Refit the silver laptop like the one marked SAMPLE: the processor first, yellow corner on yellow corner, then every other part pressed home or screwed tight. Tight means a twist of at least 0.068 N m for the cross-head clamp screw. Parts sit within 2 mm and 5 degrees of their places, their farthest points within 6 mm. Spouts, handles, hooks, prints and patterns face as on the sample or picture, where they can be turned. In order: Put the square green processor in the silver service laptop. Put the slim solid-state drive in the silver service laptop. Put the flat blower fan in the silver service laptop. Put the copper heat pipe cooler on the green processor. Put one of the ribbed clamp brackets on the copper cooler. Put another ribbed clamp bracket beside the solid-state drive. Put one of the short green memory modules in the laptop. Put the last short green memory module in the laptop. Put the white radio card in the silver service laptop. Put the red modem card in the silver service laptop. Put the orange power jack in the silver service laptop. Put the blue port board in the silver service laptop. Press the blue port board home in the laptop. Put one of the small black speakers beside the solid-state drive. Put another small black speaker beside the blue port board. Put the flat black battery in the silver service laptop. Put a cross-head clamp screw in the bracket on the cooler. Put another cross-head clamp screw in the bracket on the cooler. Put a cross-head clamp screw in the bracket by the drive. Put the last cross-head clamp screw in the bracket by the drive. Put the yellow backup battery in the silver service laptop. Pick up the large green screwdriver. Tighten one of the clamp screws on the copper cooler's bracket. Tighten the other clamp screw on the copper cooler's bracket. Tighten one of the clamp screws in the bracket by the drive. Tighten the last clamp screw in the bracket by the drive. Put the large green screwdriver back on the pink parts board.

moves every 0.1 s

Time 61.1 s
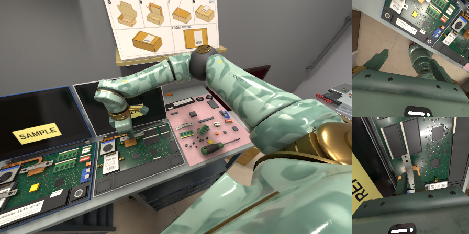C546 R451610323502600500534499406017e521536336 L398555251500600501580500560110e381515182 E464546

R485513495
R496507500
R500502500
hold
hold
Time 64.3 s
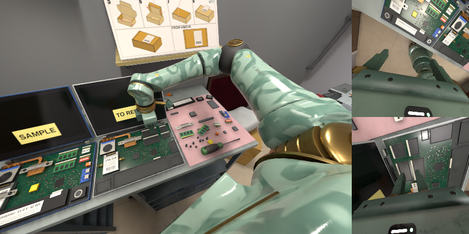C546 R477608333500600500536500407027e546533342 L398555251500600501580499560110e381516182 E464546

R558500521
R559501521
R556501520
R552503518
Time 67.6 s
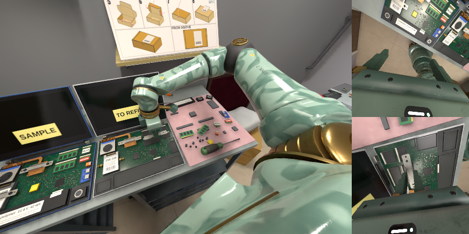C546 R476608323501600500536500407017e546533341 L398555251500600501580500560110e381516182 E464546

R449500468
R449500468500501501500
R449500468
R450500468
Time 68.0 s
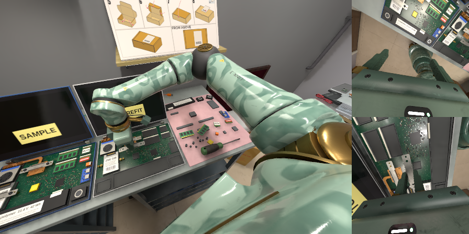C546 R454608309501600500535500406017e521535336 L398555251500600501580500560110e381516182 E464546

R451502469
R455505472500501501500
R468510481
R483514490
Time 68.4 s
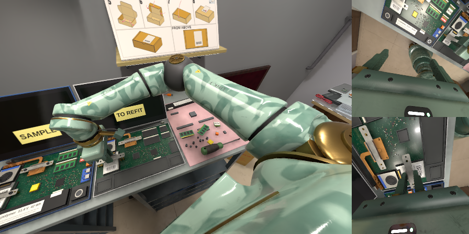C546 R438611298501600500534500406017e503538326 L398555251500600501580500560110e381516182 E464546

R494510497
hold
hold
hold
R501502499500499500500
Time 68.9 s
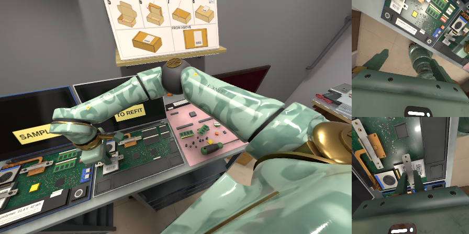C546 R437613298500600500534500406017e502540324 L398555251500600501580499560110e381516182 E464546

R501503499
R500503499
R500503500
hold
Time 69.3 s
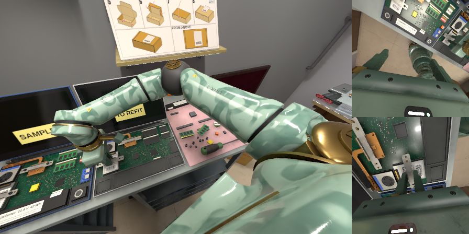C546 R437614298500600500535500406017e501541324 L398555251500600501580499560110e381516182 E464546

hold
hold
R500501500
R500502500
R501502500
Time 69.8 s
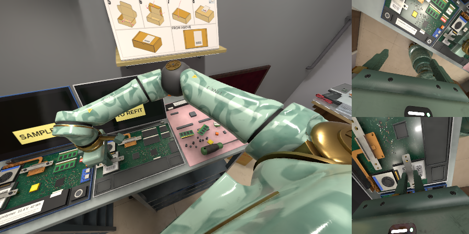C546 R437615298500600500535500406017e501541324 L398555251500600501580499560110e381516182 E464546

R501502500
hold
R500500499500500500510
R500500499500499500505
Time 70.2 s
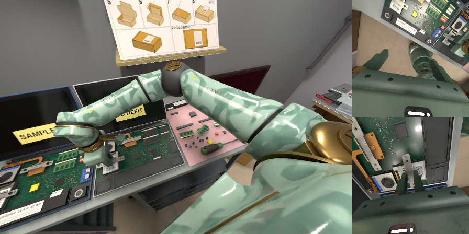C546 R437616298500600500535500406022e501542324 L398555251500600501580499560110e381516182 E464546

hold
hold
hold
hold
R502488501500502500500
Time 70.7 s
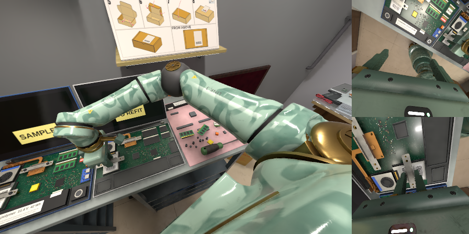C546 R437615298501600500535500406022e501542324 L398555251500600501580499560110e381516182 E464546

R506479503500504500540
R524482510500513500540
R543489519500523500540
R554495525500531500518
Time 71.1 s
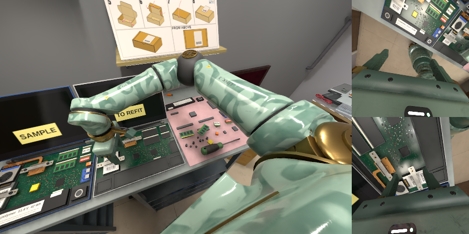C546 R449608304500600500511500401073e511537331 L398555251500600501580499560110e381516182 E464546

R558498526500536500500
R559500526500539499500
R560500526500540499500
R560500526500539499500
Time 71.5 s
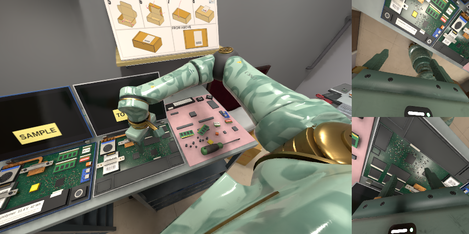C546 R475608316500600500454500411073e537538341 L398555251500600501580499560110e381516182 E464546

R559500526500538499500
R558501526499539499500
R558501525499538499500
R557502525500534499500
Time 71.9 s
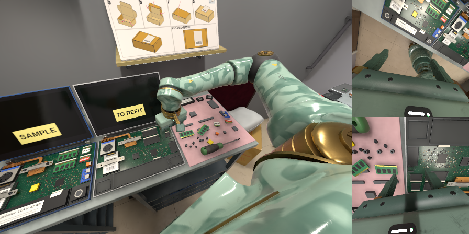C546 R500608327500600500413500450073e566541341 L398555251500600501580499560110e381516182 E464546

R553504523500528499500
R537509517500518499500
R521514510500508499500
R509510504
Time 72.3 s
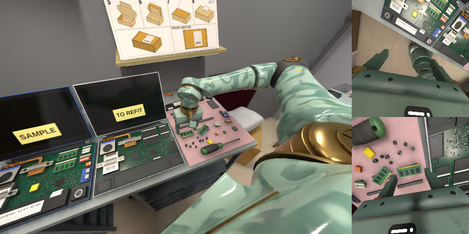C546 R514613333501600499404500470073e584543335 L398555251500600501580499560110e381516182 E464546

R503503501
R501500500501500500500
hold
hold
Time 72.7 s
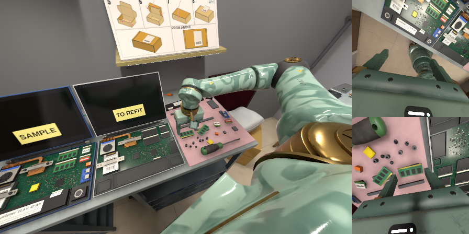C546 R514613334501600500404500470073e584543335 L398555251500600501580499560110e381516182 E464546

R500505499
R500510499
R500511499
R500509499
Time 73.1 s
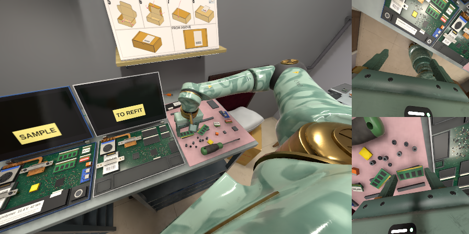C546 R514617333501600500405501470073e584544335 L398555251500600501580500560110e381516182 E464546

R500505500
hold
R500500500
hold
R500499499500500500484
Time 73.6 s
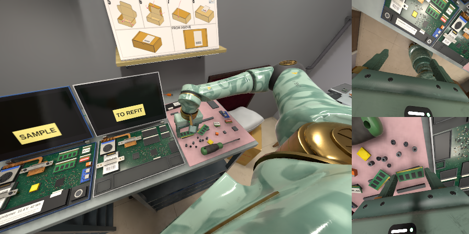C546 R514618333501600500405501470073e584545335 L398555251500600501580500560110e381516182 E464546

hold
hold
R500500500
R500498500
R501490500500497500500
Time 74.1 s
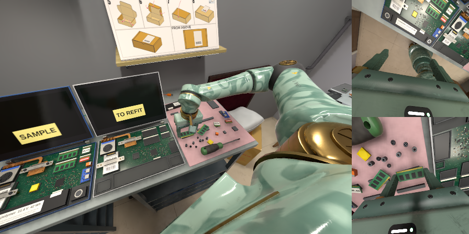C546 R514618333501600500405501470068e584545335 L398555251500600501580500560110e381516182 E464546

R500481500500491500500
R495479500500480500500
R488482500500469500500
R484488500500462500500
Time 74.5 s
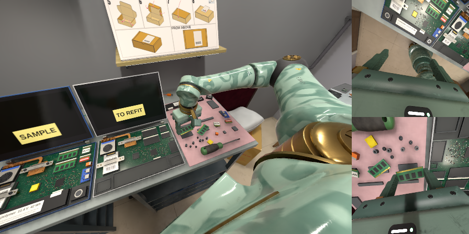C546 R511610334500600500417500444068e582541336 L398555251500600501580500560110e380516182 E464546

R481494500500460500500
R481498501500459500500e479491508
R480499501500459500500
R480499501500460500500
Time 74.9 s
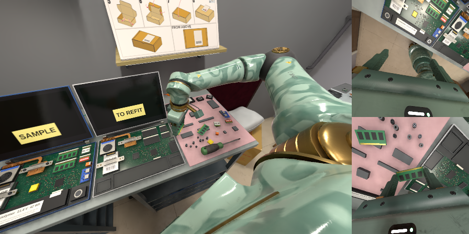C546 R503608334501600500465500406068e573537339 L398555251500600501580500560110e381515182 E464546

R480499501500459501500
R481499500500459501500
R481500501500459501500
R480500501500459500500
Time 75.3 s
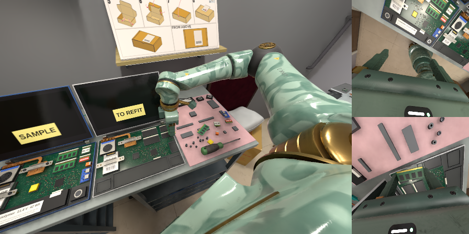C546 R494608334500600500526500404068e564535341 L398555251500600501580500560110e381515182 E464546

R480499501500459500500
R480499500500459500500
R481500500500460501500
R481500501500459501500
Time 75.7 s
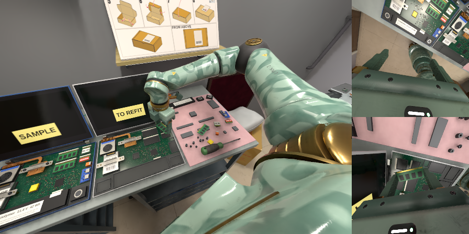C546 R485608334500600500578499437068e554533342 L398555251500600501580500560110e381515182 E464546

R481499501500459500500
R480499501500459500500
R480501501501459500500
R480504500501461500500
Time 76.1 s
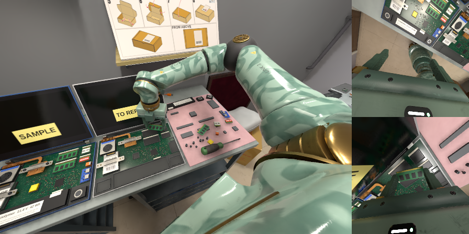C546 R476608335501600500600499495068e545531341 L398555251500600501580500560110e381515182 E464546

R480507500500464500500
R484513501500474501500
R490516501500487501500
R495511500500495500500
